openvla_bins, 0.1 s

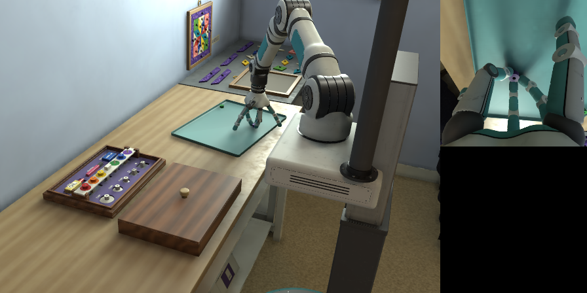R 149 -97 1970, -4 88 48, -24 -47 85, 15, tips 0 -15 146, 98 -32 141, 10 13 147, -9 12 147, -98 -32 140. Base. Camera 866, 4 -88 -48

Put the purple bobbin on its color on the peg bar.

123 125 121 128 125 126 2 128 128 128 127 128 128 128 128 128 128 128 128 130 129 129 128 128 128
